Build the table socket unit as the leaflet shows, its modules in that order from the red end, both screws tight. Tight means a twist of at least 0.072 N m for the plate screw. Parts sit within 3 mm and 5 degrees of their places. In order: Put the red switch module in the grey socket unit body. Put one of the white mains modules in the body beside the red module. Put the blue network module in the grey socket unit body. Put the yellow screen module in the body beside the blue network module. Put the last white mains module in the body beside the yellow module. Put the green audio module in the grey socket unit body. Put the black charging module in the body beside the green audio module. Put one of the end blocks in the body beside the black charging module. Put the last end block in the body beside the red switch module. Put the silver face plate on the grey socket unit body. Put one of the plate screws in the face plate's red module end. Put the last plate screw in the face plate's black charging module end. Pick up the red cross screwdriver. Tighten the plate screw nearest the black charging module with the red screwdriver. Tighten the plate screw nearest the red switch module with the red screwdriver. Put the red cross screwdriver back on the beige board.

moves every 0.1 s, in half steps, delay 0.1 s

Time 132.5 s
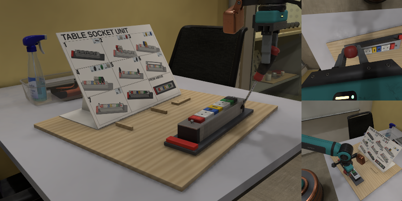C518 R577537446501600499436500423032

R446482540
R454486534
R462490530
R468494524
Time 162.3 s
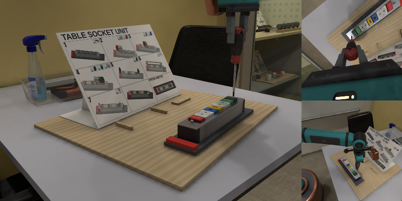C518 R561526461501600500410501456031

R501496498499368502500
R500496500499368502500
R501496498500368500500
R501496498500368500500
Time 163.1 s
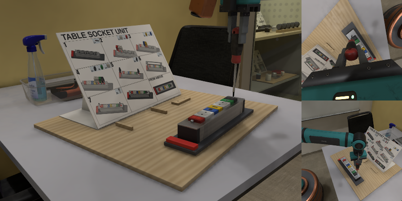C518 R561527461500600500547500412031

R499506498500582500500
R499502498500618500500
R499502498500630500500
R501502498500634500500
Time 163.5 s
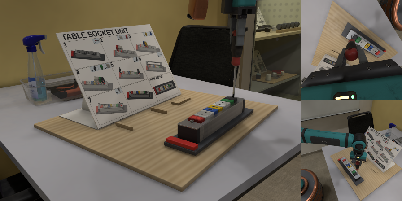C518 R561528461500600500502500400031

R501502498500634500500
R501502498500634500500
R499502498500632500500
R499502498500632500500
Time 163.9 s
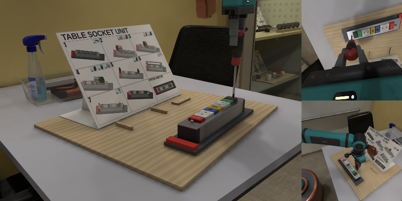C518 R561528461500600500428500431031

R499502498500632500500
R499502498500634500500
R499502498500634500500
R499502498500618500500
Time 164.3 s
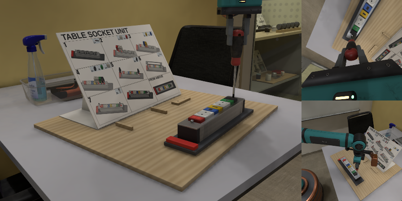C518 R561528461500600500400500504031

R499502498500576500500
hold
hold
hold
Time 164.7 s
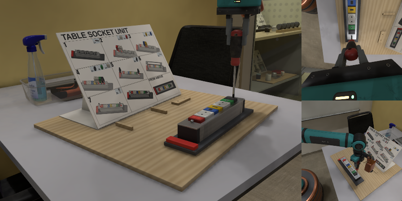C518 R561528461500600500410500544031

R498490499500496500500
R497476497500486500500
R489462486500466500500
R479454473500446500500
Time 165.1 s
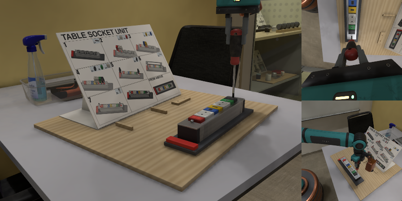C518 R561526461500600500408500540031

R463468456500420500500
R451484448500398500500
R443494439499384502500
R443496437499380502500
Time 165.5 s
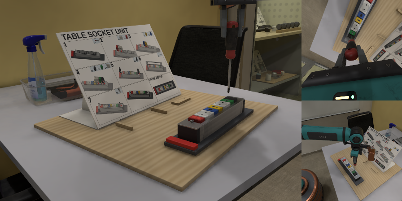C518 R554522454501600500401501489031

R444496435499378502500
R444498435499378502500
R443498437499378502500
R443498437500378500500
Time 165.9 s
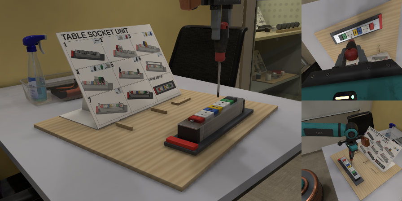C518 R544521443500600500435500424031

R443496437500380500500
R442496435500380500500
R443496437498378501500
R443498437498378501500
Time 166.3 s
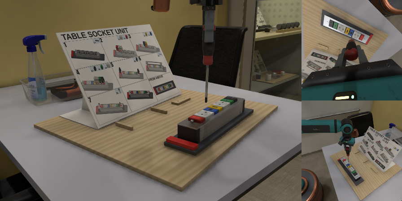C518 R534521432500600501504501400031

R443502437498384501500
R443504437500396500500
R453512447500428500500
R464516458500462500500
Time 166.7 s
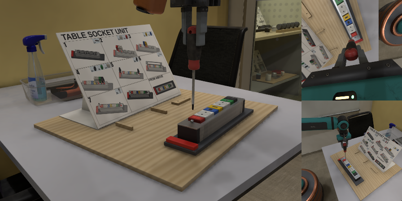C518 R524522421500600501568500426031

R480514475
hold
R499498496
hold
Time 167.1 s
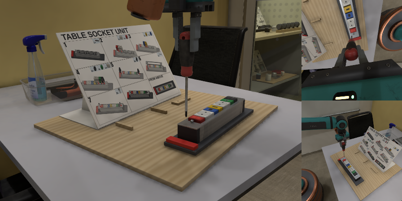C518 R520525417500600500575500433031

hold
hold
hold
R504496499
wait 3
R514498496
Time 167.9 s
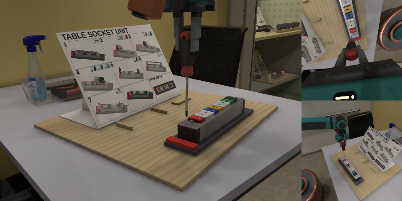C518 R520524417500600500574500433031

R523500492
R526504491
R517508492
R506514493
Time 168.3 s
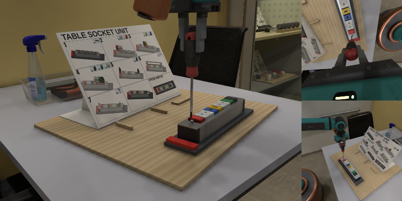C518 R523525416500600500574500433031

R501514496
hold
R501502498
hold
hold
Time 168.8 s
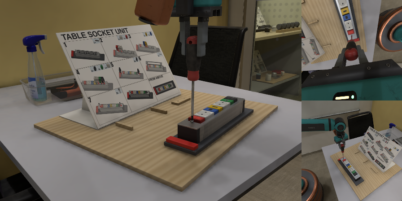C518 R524527416500600500574500433031

R501502498498546499500
R502504499498592499500
R502504499500626500500
R502504499500632500500
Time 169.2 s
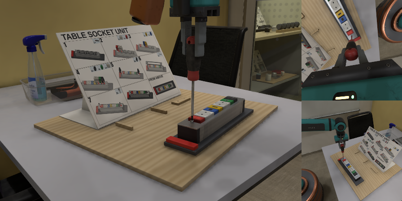C518 R524527416500600500548500413031

R501504498500634500500
R501504498500634500500
R501504498500634500500
R501504498500634500500
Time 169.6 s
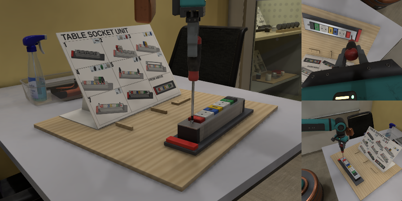C518 R524527416500600500469500405031

R501504498500636500500
R501504498500636500500
R501504498500634500500
R500504500500634500500
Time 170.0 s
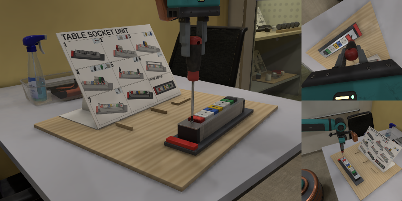C518 R524527416500600500409500459031

R500504500500634500500
R500504500500636500500
R500504500500636500500
R500504500500634500500
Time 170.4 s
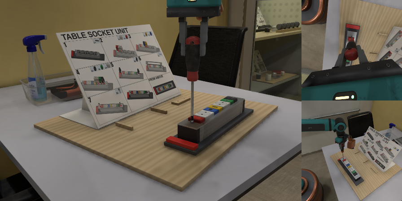C518 R524527416500600500404500529031

R500504500500634500500
R500504500501634498500
R501504498500636500500
R502504499500634500500
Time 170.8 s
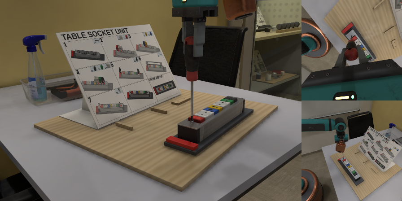C518 R524527416500600500466500594031

R502504499500634500500
R502504501498634499500
R500504500498630499500
R502504499500594500500
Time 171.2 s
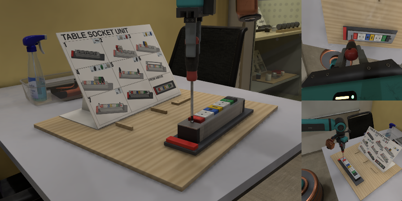C518 R524527416500600500546500589031

R502504499500550500500
hold
hold
hold
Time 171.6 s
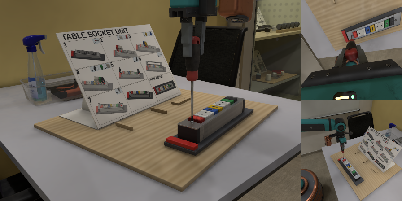C518 R524527416500600500572500570031

R501494498501492498500
R501486498501478498500
R501484498500440500500
R502488499500404500500
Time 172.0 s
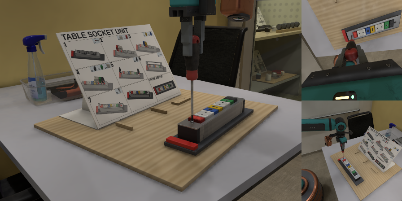C518 R524526416500600500566500575031

R501494498500378500500
R501496498502372501500
R501496498502370501500
R501496498502370501500
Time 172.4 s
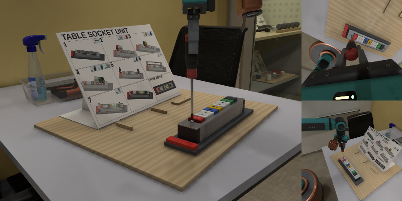C518 R523526416500600500499500600031

R501498498500368500500
R501498498500368500500
R501498498500368500500
R502496499502370501500
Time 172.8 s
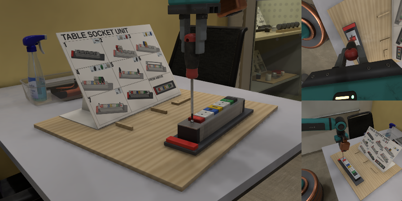C518 R523526416500600499426501568031

R501496496502370501500
R503496497499370502500
R501496496500368500500
R502498499500368500500
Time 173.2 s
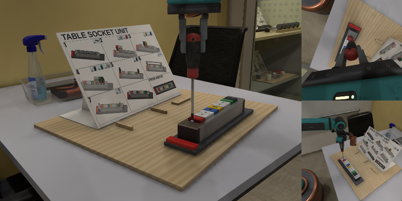C518 R523525416501600500400501503031

R501498498500368500500
R502498499499368502500
R502496499499370502500
R502496499499370502500
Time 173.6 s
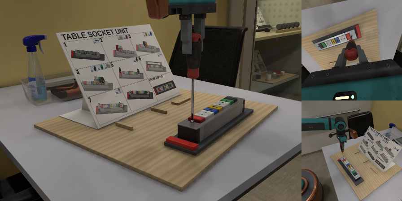C518 R523526416500600500437500422031

R502496499500370500500
R502498499500368500500
R502498499500368500500
R502498499498368499500
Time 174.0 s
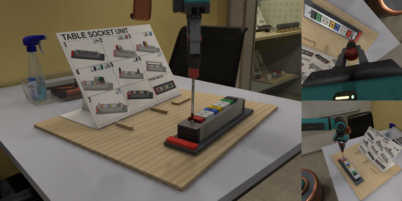C518 R524525416500600501513501401031

R501498498498374499500
R500506500498410499500
R501512498500458500500
R502512499500528500500
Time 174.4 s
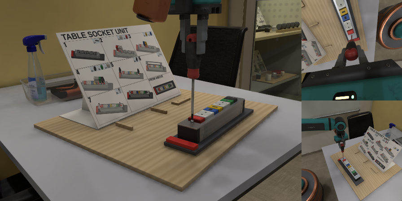C518 R524526416500600500570500429031

R501506498500584500500
R501502498500620500500
R501502498500632500500
R501502498500634500500
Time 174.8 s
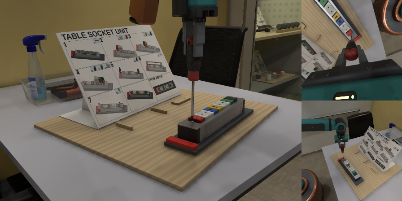C518 R524527416500600500532500405031

R501502498500634500500
R501502498500634500500
R501502498500636500500
R501502498500636500500
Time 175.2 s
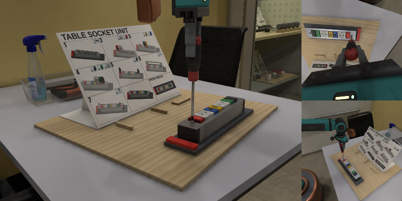C518 R524527416500600500452500412031

R501502498500636500500
R501502498500634500500
R501502498501634498500
R501502498501634498500
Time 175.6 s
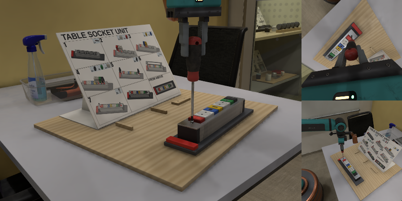C518 R524527416500600500403500476031

R501502498501636498500
R501502498500636500500
R501502498500636500500
R500502500500634500500
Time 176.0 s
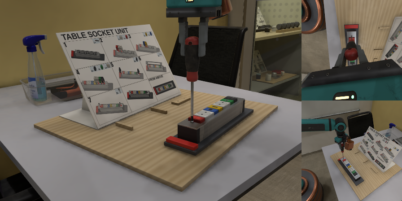C518 R524527416500600500412500547031

R500502500500634500500
R502502501500634500500
R502502499500636500500
R502502499500636500500
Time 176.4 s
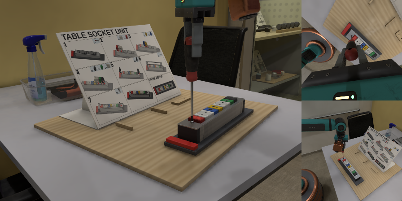C518 R524527416500600500484500599031

R502502499500636500500
R502502499500632500500
R502502499500598500500
hold
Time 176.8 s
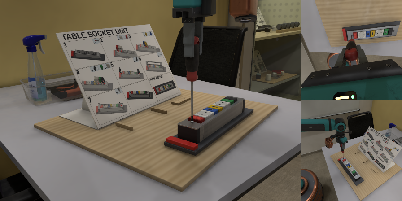C518 R524527416500600500562500579031

hold
R501502498500504500500
hold
hold
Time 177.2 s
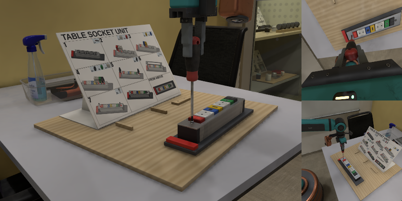C518 R524527416500600500572500570031

R501494498500492500500
R501486498500478500500
R501484498500442500500
R502488499500404500500
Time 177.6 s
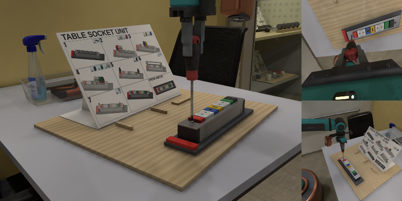C518 R524526416500600500566500575031

R502494499500378500500
R500496500500370500500
R501496498502370501500
R501496498502370501500
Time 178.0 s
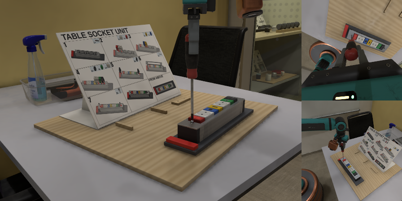C518 R524526416500600499499501600031

R501498496502370501500
R501498498502368501500
R501498498502368501500
R501496498500368500500
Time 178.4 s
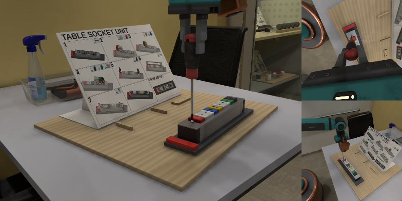C518 R523526416500600500434500575031

R501496498500370500500
R501498498500370500500
R502498499500370500500
R503496497499368502500
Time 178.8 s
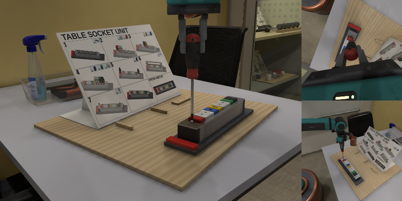C518 R523526416501600500400501493031

R503496497499368502500
R502496499499368502500
R502498499500368500500
R502498499500368500500
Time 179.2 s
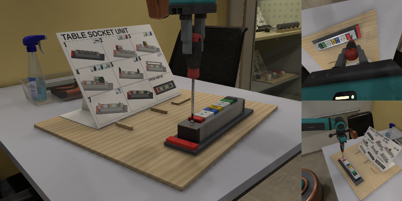C518 R524526416500600500437500423031

R501498498500370500500
R501496498499370502500
R502496499499370502500
R502498499500368500500
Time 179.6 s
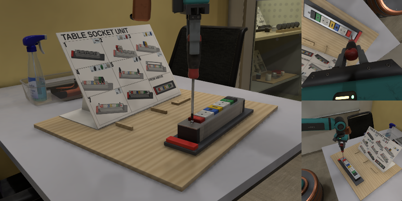C518 R523526416500600500513500401031

R502498499500372500500
R501506498498408499500
R502512499498458499500
R502514501500528500500
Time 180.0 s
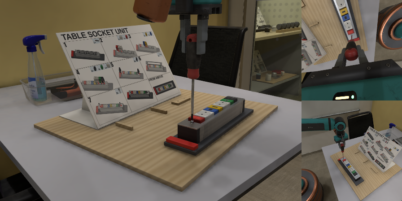C518 R524526415500600500573500432031

R501506498500584500500
R501502498500620500500
R501502498500632500500
R501502498500636500500
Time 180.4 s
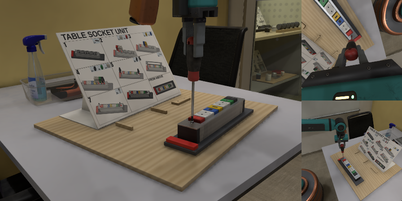C518 R524527416500600500542500409031

R501502498500636500500
R501502498500636500500
R501502498500634500500
R501502498500634500500
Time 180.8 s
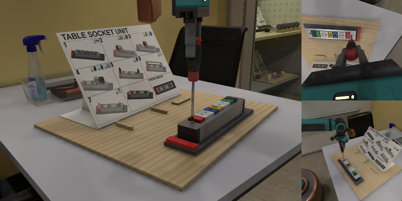C518 R524527416500600500451500413031

R501502498501634498500
R501502498501636498500
R501502498501636498500
R501502498500636500500
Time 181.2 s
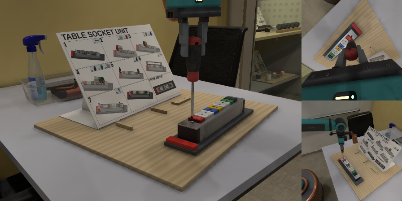C518 R524527416500600500403500476031

R501502498500634500500
R501502498500634500500
R501502498501634498500
R501502498500636500500
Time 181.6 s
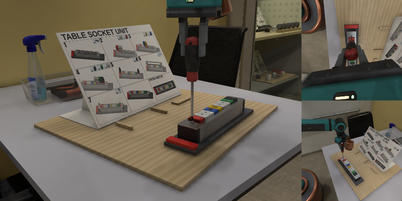C518 R524527416500600500417500555031

R502502499500636500500
R502502501500636500500
R502502501500634500500
R500502500500634500500
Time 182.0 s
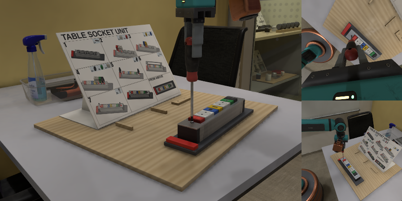C518 R524527416500600500485500599031

R501502498500634500500
R501502498500632500500
R502502499500598500500
R502502499500554500500
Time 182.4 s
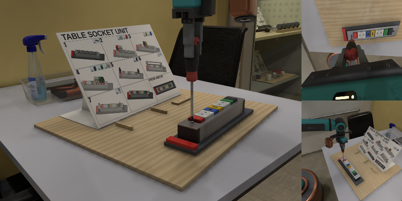C518 R524527416500600500561500579031

hold
hold
hold
R501494498500492500500
R501486498500478500500
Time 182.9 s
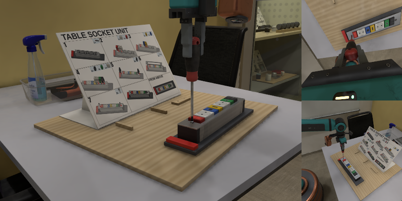C518 R524527416500600500572500570031

R501484498500442500500
R501488498500406500500
R502494499500380500500
R502496499502370501500
